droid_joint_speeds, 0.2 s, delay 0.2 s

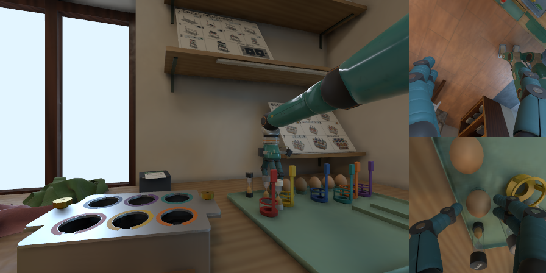R joints 74 88 -76 40 -67 79 9, 439 -703 54, 1 2 -100, -76 65 0, 48, tips 0 -33 145, 12 32 146, -12 32 147. L joints 124 136 -86 127 -69 105 -71, 246 470 242, 0 0 -100, 0 -100 0, 126, tips 0 75 145, 12 -74 147, -12 -74 147. Torso joints 440. Base. Head -46 0. Camera 167 -65 231, 70 -72 0, -72 -70 0

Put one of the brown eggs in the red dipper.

[0.00, 0.00, 0.00, -0.01, 0.00, 0.00, 0.00, 0.86, 0.000, 0.001, -0.004, 0.000, 0.003, -0.003, 0.000, -0.001, -0.004, 0.00, 0.00, 0.00, 0.00, 0.00, 0.00, 0.00, 0.00, 0.000, 0.000, 0.000, 0.000, 0.000, 0.000, 0.000, 0.000, 0.000, 0.000, 0.000, 0.000, 0.00, 0.00, 0.00]
